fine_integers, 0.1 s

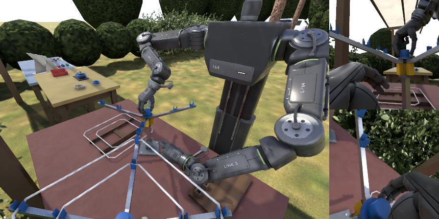R 401 -237 253, 0 1 -100, 99 -11 0, 30, tips 12 18 105, 20 61 105, 5 61 105, -8 35 47, -18 35 43. L 423 -66 160, -41 -74 -53, -52 67 -53, 40, tips 12 -13 105, 20 -66 105, 5 -65 105, -9 -34 55, -18 -33 50. Base. Camera 774 274 641, -59 -62 -52, -72 69 1
40064,-23677,25306,-23390,-20900,-68,2966,1219,1840,10471,2033,6082,10541,522,6050,10538,-808,3543,4733,-1834,3539,4284,42283,-6641,15976,4483,-22599,9771,4043,1226,-1257,10481,2004,-6575,10519,540,-6546,10540,-851,-3405,5539,-1836,-3290,4986,0,0,0

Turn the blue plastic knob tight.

40022,-23674,25230,-19713,-24373,-48,3419,1218,1588,10471,2032,6311,10546,522,6346,10539,-812,3553,4711,-1812,3546,4292,42290,-6629,15963,4480,-22607,9774,4036,1301,-1229,10492,1946,-6639,10537,537,-6550,10537,-853,-3410,5522,-1789,-3284,4919,0,-9,-1
